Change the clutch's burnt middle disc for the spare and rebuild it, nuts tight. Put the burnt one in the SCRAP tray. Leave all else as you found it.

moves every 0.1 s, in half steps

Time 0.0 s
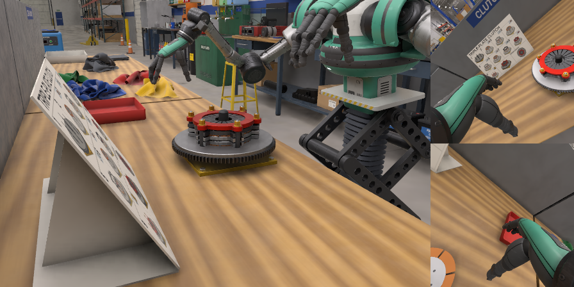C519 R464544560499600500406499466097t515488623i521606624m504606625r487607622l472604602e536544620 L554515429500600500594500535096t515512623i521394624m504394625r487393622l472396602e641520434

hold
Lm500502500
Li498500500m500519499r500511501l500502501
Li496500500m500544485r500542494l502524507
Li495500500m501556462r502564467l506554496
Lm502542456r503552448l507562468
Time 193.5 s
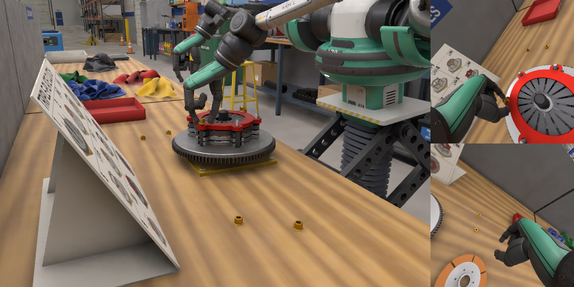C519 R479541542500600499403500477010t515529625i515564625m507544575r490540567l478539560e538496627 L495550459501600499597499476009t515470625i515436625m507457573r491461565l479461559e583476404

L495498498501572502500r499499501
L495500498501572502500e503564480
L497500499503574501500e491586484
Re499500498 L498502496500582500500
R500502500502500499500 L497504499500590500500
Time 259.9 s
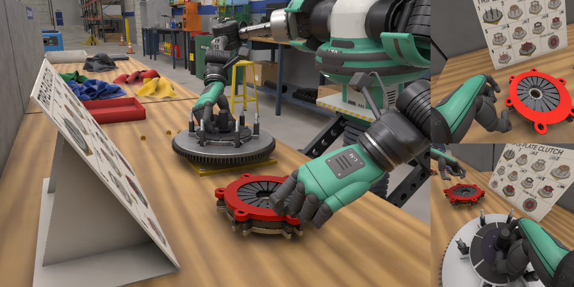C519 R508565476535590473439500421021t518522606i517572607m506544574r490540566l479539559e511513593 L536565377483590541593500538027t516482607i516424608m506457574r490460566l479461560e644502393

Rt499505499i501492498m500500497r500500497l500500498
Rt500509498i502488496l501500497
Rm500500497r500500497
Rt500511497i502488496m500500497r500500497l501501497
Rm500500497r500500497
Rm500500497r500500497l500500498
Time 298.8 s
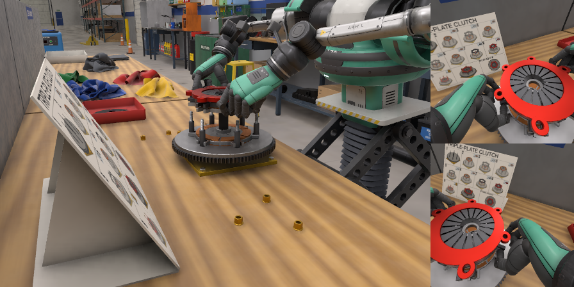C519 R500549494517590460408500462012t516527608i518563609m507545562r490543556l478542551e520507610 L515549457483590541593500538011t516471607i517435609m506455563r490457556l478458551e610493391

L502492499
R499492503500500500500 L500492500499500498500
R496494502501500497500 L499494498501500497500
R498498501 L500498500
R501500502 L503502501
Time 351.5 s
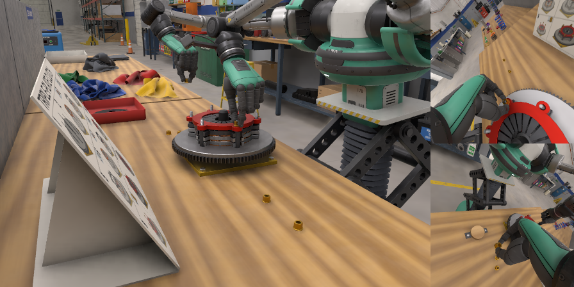C519 R479541542500600500589500454002t515535624i516557626m507545563r490543556l478542550e516504604 L515551458500600500458500591003t515466624i515440626m506456574r490460566l479461559e562473428

L502500499500554500500t501489496i502516495m500500497r500500497l500500497
L502500499502584499500t501488496i503517494l501500497e530476472
L501498497503602501500t501487496m500500497r500500497
L501500497501606502500i503516494m500500497r500500497l501499498e554474449
L501500497501606502500t500487496m500500497l500500498
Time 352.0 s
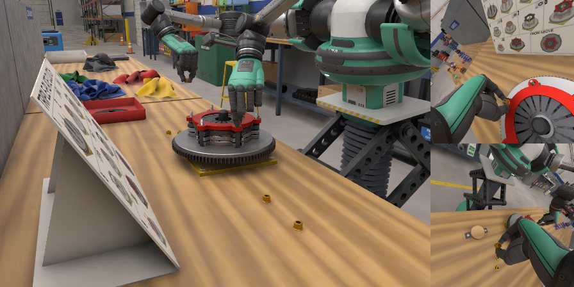C519 R479541542500600500589500454002t515535624i516557626m507545563r490543556l478542550e516504604 L515551457500600501531500595001t516465624i516443626m506456570r490460562l479460556e571468419

L501498497500604500500m500500497r500500497l500500498
L503498496501600502500m500500497r500499497l500500498e576504435
L503500496501596502500
L503498496501592502500m500500497r500499498l500499498
L503498496501588502500e575544441
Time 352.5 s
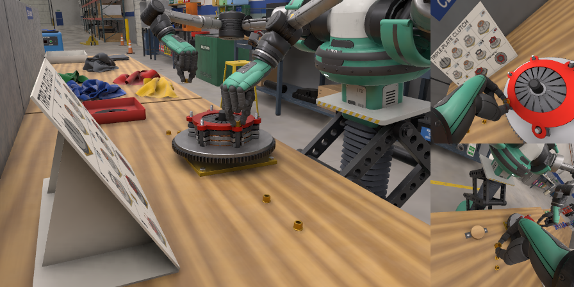C519 R479541542500600500589500454002t515535624i516557626m507545563r490543556l478542550e516504604 L515551456500600500594500534001t516465624i516442626m506456566r490459558l479460553e590470403

L503498496503582501500m500500497r500499498l500499498
L503498496503576501500e554548461
L501498497503572501500
Rt502513496 L501498497503568501500t498489496m500499499r499499499l500499499
L501498497501566502500
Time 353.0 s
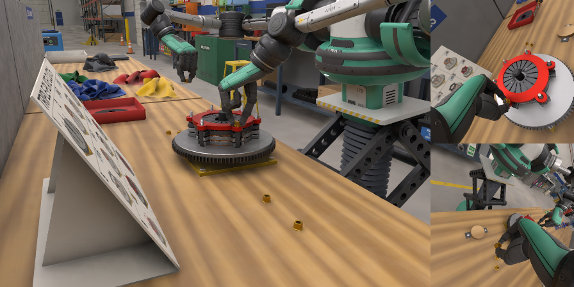C519 R479541542500600500589500454002t515535624i516557626m507545563r490543556l478542550e516504604 L515551456500600499594499465000t517464624i516441626m506456563r490458556l478459551e601479395

L501498497501568502500
L501498497502570499500
L501498497502572499500
L502498499502552499500
Le491508500
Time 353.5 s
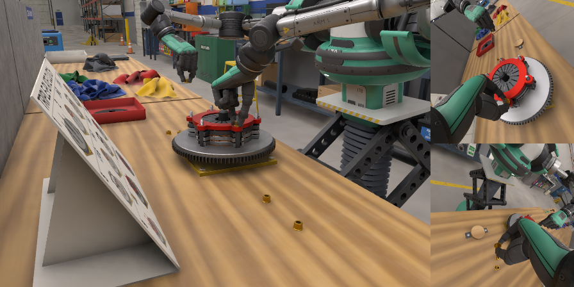C519 R479541542500600500589500454002t515535624i516557626m507545563r490543556l478542550e516504604 L515551456499600500557500418001t516463624i516441626m506455563r490458556l478458550e598487394

L504498498502504499500
hold
hold
L504498498501506497500
L502498499501516497500i503519493r500499500
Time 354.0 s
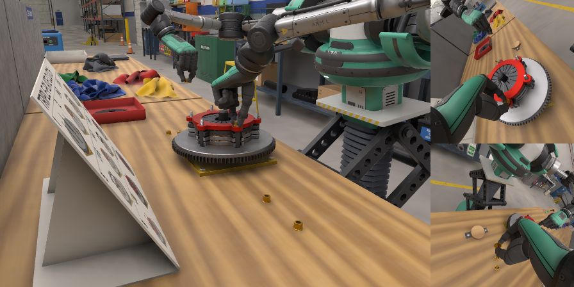C519 R479541542500600500589500454002t515535624i516557626m507545563r490543556l478542550e516505604 L515551456499600500553501415001t516463624i516441626m506455563r490458556l478458550e598487394

L501498497501526497500
L502498499501536497500e479506507
Re502500499 L502498499499544498500
L502498499499550498500
L503500501501552497500
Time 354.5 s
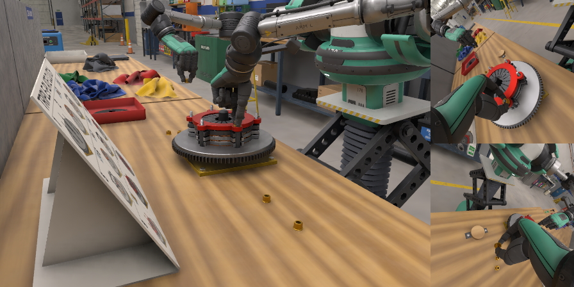C519 R479541542500600500589500455002t515535624i516557626m507545563r490543556l478542550e516505604 L515551457499600500521500402001t515463624i516441626m506455563r490457556l478458550e591490396

L503500501501552497500e456510520
L503500501499552498500
L503498501499552498500
L503500501499552498500e454506528
L503500501499552498500t501488496
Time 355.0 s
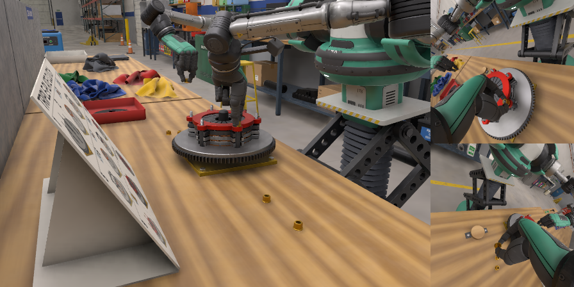C519 R479541542500600500589500455002t515535624i516557626m507545563r490543556l478542550e516505604 L515551457500600500473500404001t514464624i517442626m506455563r490457556l478458550e581493402

L503500501499552498500
L503500501499554498500e458502532
L503500501500554500500
L503500501500552500500
L503500501498552501500e467496532
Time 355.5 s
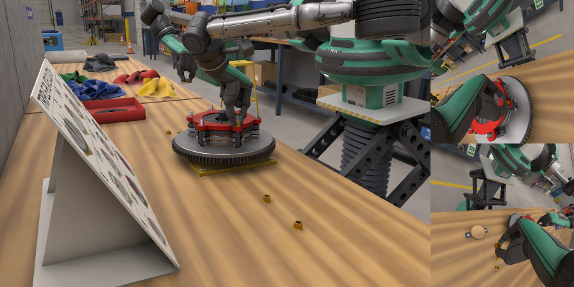C519 R479541542500600500589500455002t515535624i516557626m507545563r490543556l478542550e516505604 L515551458500600501431500427002t515465624i517442626m506455563r490457556l478458550e571494409

L503500501497552499500
L503500501497552499500t500485495
L503500501500552500500
L503500501500552500500e477490529
L503500501500550500500
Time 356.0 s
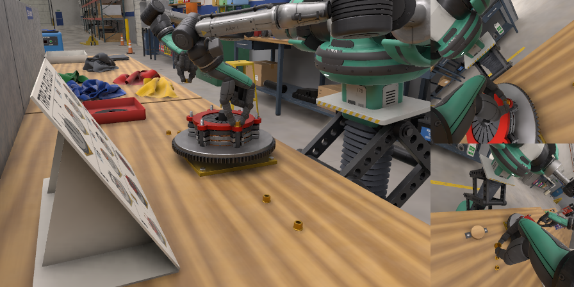C519 R479541542500600500589500455002t515535624i516557626m507545563r490543556l478542550e516505604 L515551458500600500405500468002t516466624i517443626m506455563r490457556l478458550e563493417

L503500501498538501500
L500498500500490500500
hold
hold
hold
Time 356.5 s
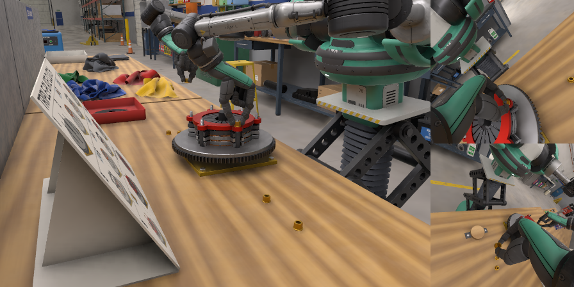C519 R479541542500600500589500455002t515535624i516557626m507545563r490543556l478542550e516505604 L515551458500600500404500472002t515465624i517443626m506455563r490457556l478458550e563493418

hold
R512500475500478500500 Lt500490497i501512496
R524500448500454500500 Lt500497499i500503499
R534500422500432500500e462490427 L502500499t500501500i500499500
R539500410500420500500e461470412 Lt500501500i501499500
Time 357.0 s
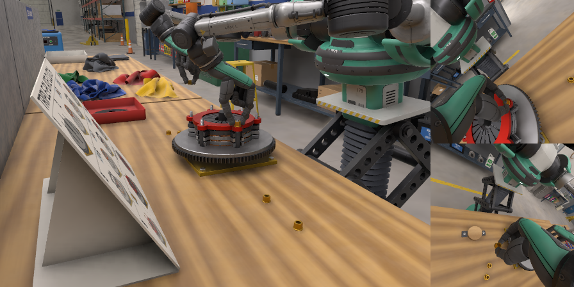C519 R483541533500600500598500483002t515535624i516557626m507545563r490543556l478542550e511505595 L515551458500600500404500472003t516467624i516442626m506455563r490457556l478458550e563493418

R541500404500414500500e465452400 Lt500502500i500498500
R543500403498414501500e472438392 L500496500t500502500i500498500
R543500408498418501500e483434391 L502480499t500506500i499493500m500500502r500501502l500501501
R539500414500424500500e494444394 L504462495500494500500t500504500m500501505r500502504l500501503
R535500423500430500500e503454402 L510452472500472500500t500502500i499496499m500503506r500503505l501502506
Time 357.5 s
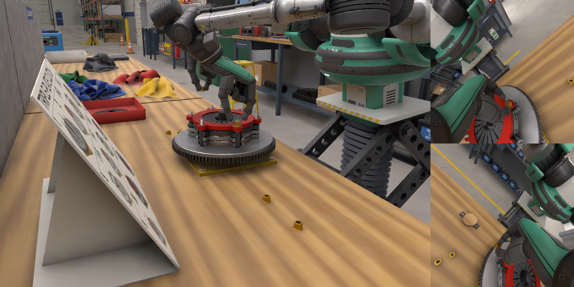C519 R494541508500600500583500556002t515535624i516557626m507545563r490543556l478542550e505490567 L516547457500600500404500471012t515472624i516436626m506455565r490458558l478459552e564491417

R531504432498438501500e508466416 L519458444500446500500m500500505r500501506l501501504
R525508445498452501500e510480435 L528474418500424500500m500499504l501503504e581488423
R521516459500464500500e510488451 L533492406500414500500m500499504r500499503l501501503e600498420
R513522474500478500500e506492469 L534500401502408499500m500500502r500500502e612504426
R505522488498490501500e505494488 L534498401502406499500m500500502r500500502
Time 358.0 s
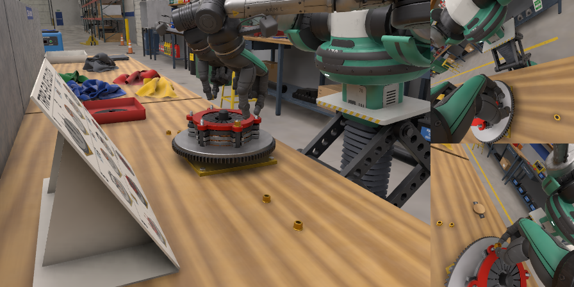C519 R500545495500600501554500584002t515535624i516557626m507545563r490543556l478542550e508484550 L523541436500600500444500417012t515472624i516434625m507456572r490459564l479461558e586489399

Re501500497 L534500401502406499500m500500502l500500501
R501502502 L533498402500408500500r500501501l500500501
R501500502 L534498401500408500500l500500501
L534498401500408500500m500500501
L534498401500408500500
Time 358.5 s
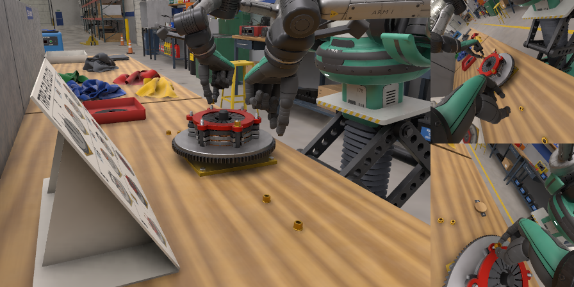C519 R500547495499600500553500585002t515535624i516557626m507545563r490543556l478542550e508484550 L532541410500600500527500404012t515472624i516434625m507456574r490460566l479461559e618493390

L534502404502410499500
L529522416502420499500
L524546432500436500500
L514564460497462499500
L506572485
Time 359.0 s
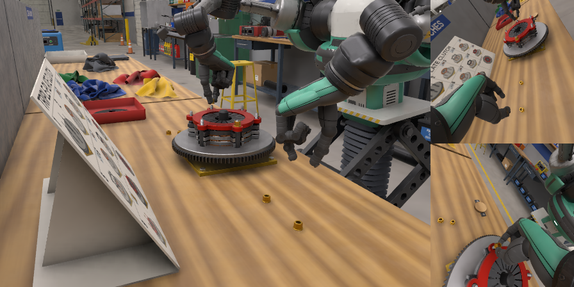C519 R500547495499600500553500585002t515535624i516557626m507545563r490543556l478542550e508485550 L539550390500600501579500439012t515472624i516434625m507456574r490460566l479461559e637499391

L500568500
L501558502
L501544502
L500530500
L500516500
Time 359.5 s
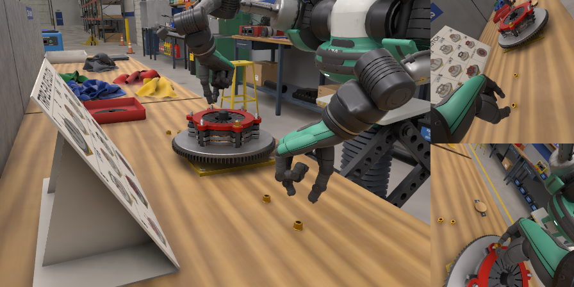C519 R500547495499600500553500585002t515535624i516557626m507545563r490543556l478542550e508484550 L539564390500600500580500439012t515472624i516434625m507456574r490460566l479461559e636500391

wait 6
L500498500
hold
hold
hold
hold
R498502501
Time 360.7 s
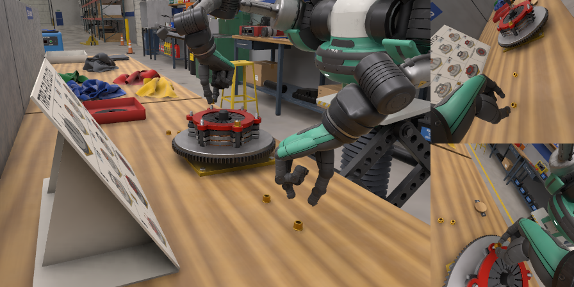C519 R500547495499600500553500585002t515535624i516557626m507545563r490543556l478542550e508484550 L539565390500600500580500439012t515472624i516434625m507456574r490460566l479461559e636500391

R498504501500504500500
R500506500500512500500
R500506500500516500500
R500506500500518500500
R500508500500520500500
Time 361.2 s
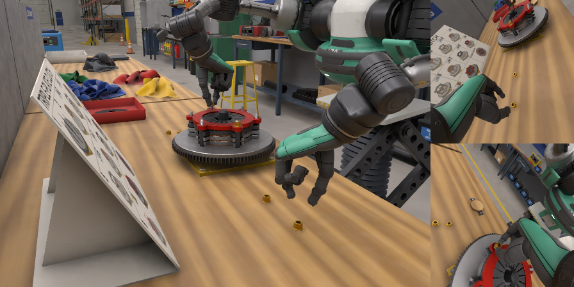C519 R500548495499600500563500578002t515535624i516557626m507545563r490543556l478542550e507486551 L539565390500600500579500439012t515472624i516434625m507456574r490460566l479461559e636500391

R500508500500520500500
R500508500500518500500e499500503
R500508500499518498500
R500506500500514500500 L500500500
R501502502500508500500
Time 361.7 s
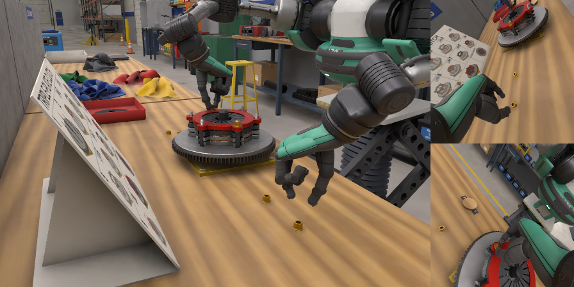C519 R500550495500600500574500567002t515534624i516557626m507545563r490543556l478542550e507487552 L539565390500600500580500439012t515472624i516434625m507456574r490460566l479461559e636500391

hold
hold
hold
R498500501500508500500 L500522500
R498500501500518500500 L500544500
R498500501500534500500 L500550500
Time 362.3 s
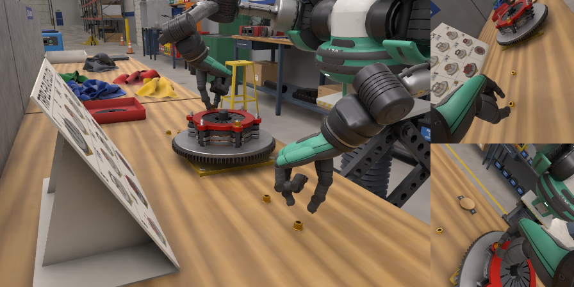C519 R500550495500600500578500562002t514534624i516557625m507545563r490543556l478542550e507488553 L538569390500600500579500439012t515472624i516434625m507456574r490460566l479461559e634501391

R498498501500552500500t504513496e496498525 L500542500500498500500
R496498502500576500500 L500532500e492500498
R496498502500596500500 L501520502e492496498
R496500502500606500500 L501508502
R497498504500608500500e505498596
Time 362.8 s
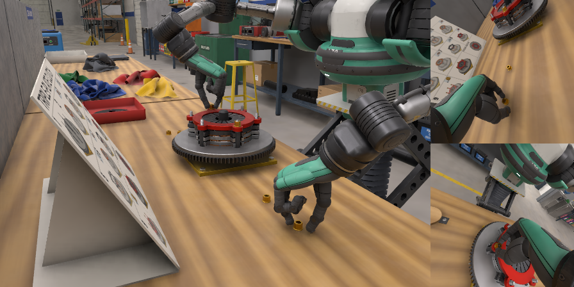C519 R500551494499600501600501495002t515534624i516557626m507545563r490543556l478542550e505488566 L538577390500600500580500440012t515472624i516434625m507456574r490460566l479461559e632501391

R497498504499608498500 L500500500
R497498504499606498500e520482594
R497498504500604500500
R499498503498600501500 Lt499500500
R499498503498594501500e532470567
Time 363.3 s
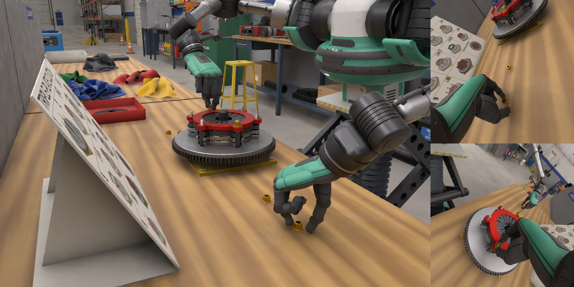C519 R499551494500600501554501416002t515535624i516558626m507545563r490543556l478542550e510484589 L538577390500600500580500440011t515472624i516434625m507456574r490460566l479461559e632501391

R502498504500588500500
R502498504500582500500e526470534
R503498501500578500500e521474525
R503498501498572501500e515480515
R504498500500568500500e507492508
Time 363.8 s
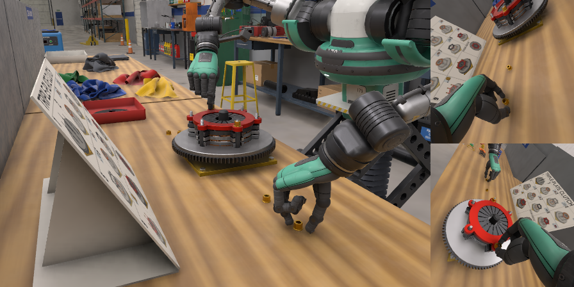C519 R499551495500600500483501402002t515535624i516557626m507545563r490543556l478542550e516476597 L538577390500600500580500440012t515472624i516434625m507456574r490460566l479461559e632501391

R504500500502568499500e497510504
R504500500500570500500
R504498500501576502500
R504498500501580502500
R504500498501584502500
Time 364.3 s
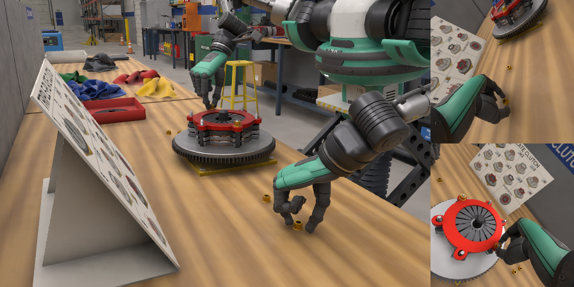C519 R499551495501600500425501434002t515535624i516558626m507545563r490543556l478542550e514476593 L538577390500600500580500440012t515472624i516434625m507456574r490460566l479461559e632501391

R505500497503588501500e478480419
R505500497503594501500
R504500495502600499500e483484395
R504500495502604499500
R504500495503606501500e496492393
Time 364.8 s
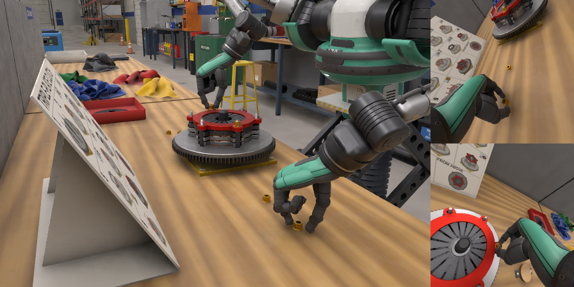C519 R499551495501600499401501515002t514535624i516557626m507545563r490543556l478542550e510473571 L538577390500600500580500440012t515472624i516434625m507456574r490460566l479461559e632501391

R503500496503608501500e502494401
R503498496504608498500
R503500496504608498500t505513496e506510424
R503500496502604499500e517488431
R503498496500568500500e518480454
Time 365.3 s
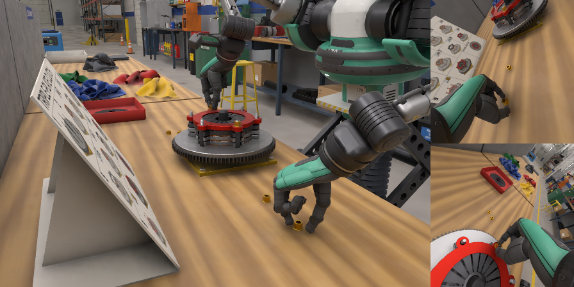C519 R500551495500600500458500591002t515535624i516558626m507545563r490543556l478542550e512472550 L538577390500600500580500440012t515472624i516434625m507456574r490460566l479461559e632501391

R501498497500528500500
hold
hold
R498500496500498500500t503510497i502489496 Lt500498500
R499500498500496500500t501504499i501496499 Lt500495500i500503500
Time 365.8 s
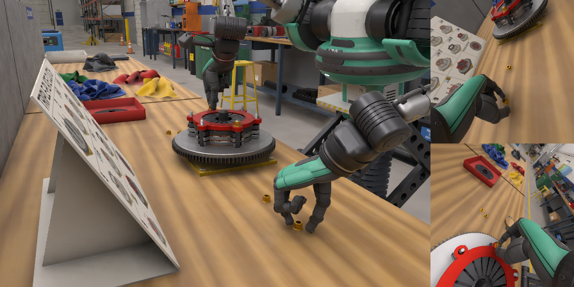C519 R500551495500600500469500595002t516535624i516558626m507545563r490543556l478542550e513471548 L538577390500600500580500440011t515471624i516435625m507456574r490460566l479461559e632501391

R499500498500486500500t500499500i500501500
R499500498500470500500t500499500 Lt500496500i500504500
R499500498500440500500t500498500i499501500 Lt500496500i500504500
R500498500498410501500t500497500i499501500e504474541 Lt500496500i500504500
R501498502498396501500t500496500i499503499 Lt500496500i500504500
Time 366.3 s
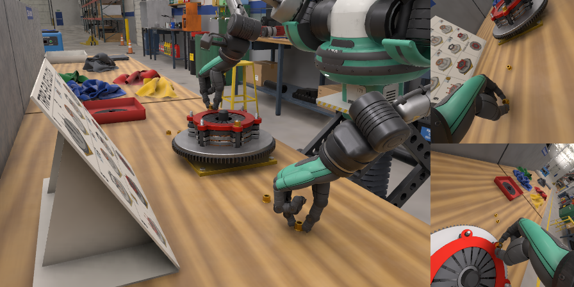C519 R499551495500600500425500567007t516532624i515562626m507545563r490543556l478542550e513468553 L538577390500600500580500440003t515465625i515439625m507456574r490460566l479461559e632501391

R501498502498394501500t500498500i500503499e504476573 Lt500499500i500501500
R498498501498394501500 Lt501494498i501506498m500500499r500500499l500500499
R498498501498394501500i500502500m500500502r500499502l500499501e507494595 Lt501489496i502511496m500500497r500500497l501500497
R499500503498396501500m500499505r500498504l500499503 Lt501486495i502513495
R500500500498398501500i500499500m500497506r500497505l501498506 Lm500500497r500500497l501499497
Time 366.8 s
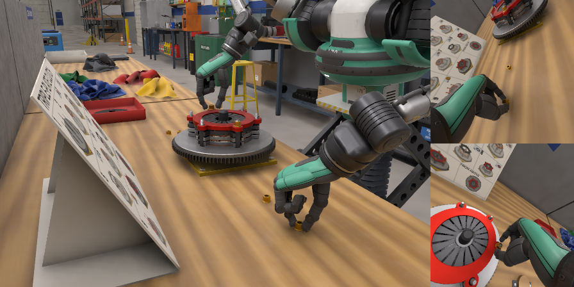C519 R500551495500600500403500476010t516530624i515565625m507544566r490541558l478541552e514465575 L538577390500600500580500440000t515464624i516441625m507456571r490460563l479461557e632501391

R498498501498400501500i500499500m500499507r500499506l501499504e505550605 Lt501486495i502513495m500500497r500500497l501499497
R496498502498402501500t499499500e506566602 L500498500i502513496m500500497
R496500502497408499500m500501504r500500502l500500502 L501492502m500500497r500500497l500500498
R496502502499414498500r500500502 L501486502
R497498499499420498500m500500502r500500502 L500484500t502487496m500500497r500499497l500500498
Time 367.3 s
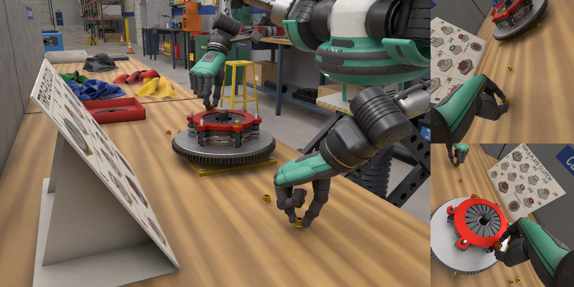C519 R500551495500600502455501411010t515530624i515564625m507543572r490540564l478540557e516476597 L539575390500600500580500440000t515463624i516441625m507456568r490460559l479460553e633501391

R496498497497426499500m500500502r500500502l500500502e499536523 L499484498
R496500497497426499500r500500502e488564516 L500484500
R496502502499422498500e483576502 L498484501m500500497r500499499l500499499
R496500502499418498500 L498484501
R498500501499410498500l501499501 L500490500
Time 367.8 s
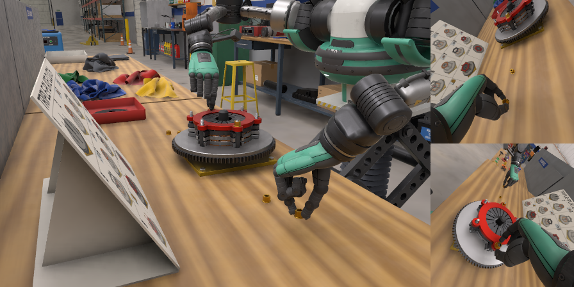C519 R499551495499600501525501403010t515530624i515564625m507543574r490540566l478540559e513490598 L538571390500600500580500440000t515464624i516441625m507456563r490459557l478459552e634500391

R501500497499402498500 Lm500499499r499499499l500499499
R503500496499396498500
R503500496499394498500e471516415
R504500498500394500500
R502500499500394500500e482502400
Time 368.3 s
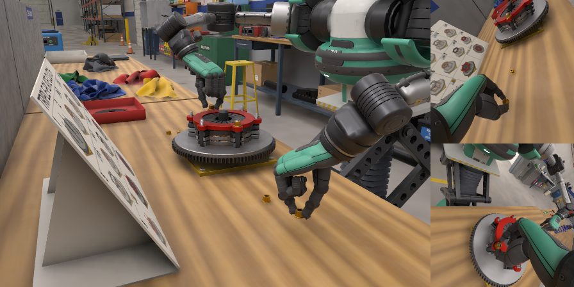C519 R499551494500600499594500465010t515530624i515564625m507543574r490540566l479539560e506496579 L538571390500600500580500440001t515464624i516441625m507455563r490458556l478458551e634501391

R503502501500392500500e490490398
R503500501501392502500
R503500501502392504500e502488412
R503502501502392504500e507476421
R500498500502392504500e512462434
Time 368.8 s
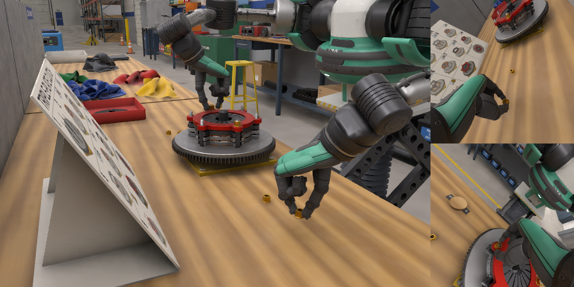C519 R500551494500600499581500559010t515530624i515564625m507543574r490540566l479539560e505493556 L538571390500600500580500440001t515464624i516441625m507455563r490458556l478458551e634500391

R499498503501398502500e514452451
R500500504501434502500
R499498503
hold
hold
